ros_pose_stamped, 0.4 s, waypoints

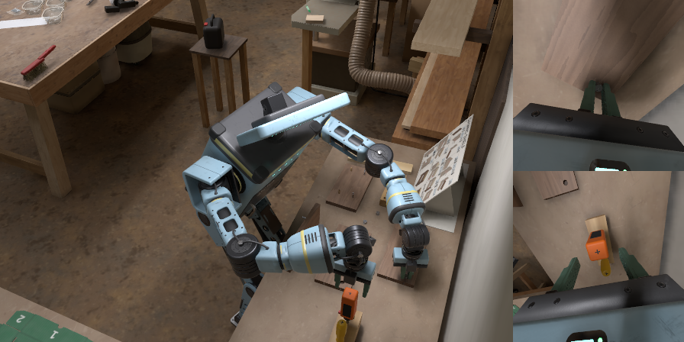R 592 -237 1038, 0 0 -100, 97 25 0, 72. L 643 69 810, 1 -1 -100, 83 55 0, 13. Base. Camera 983 -1032 2312, -50 54 -68, 76 65 -5
right_pose: {position: {x: 0.5921, y: -0.2375, z: 1.0382}, orientation: {x: 0.610, y: 0.792, z: 0.000, w: 0.003}}
right_gripper: {position: 0.0718}
left_pose: {position: {x: 0.6430, y: 0.0685, z: 0.8100}, orientation: {x: 0.472, y: 0.882, z: -0.001, w: 0.005}}
left_gripper: {position: 0.0128}
base: {forward: 0.0000, left: 0.0000, turn_left: 0.000}

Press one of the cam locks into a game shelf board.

right_pose: {position: {x: 0.5924, y: -0.2372, z: 1.0381}, orientation: {x: 0.610, y: 0.792, z: 0.001, w: 0.003}}
left_pose: {position: {x: 0.6440, y: 0.0717, z: 0.8051}, orientation: {x: 0.460, y: 0.888, z: -0.001, w: 0.002}}
left_gripper: {position: 0.0002}
base: {forward: -0.0001, left: 0.0001, turn_left: 0.000}
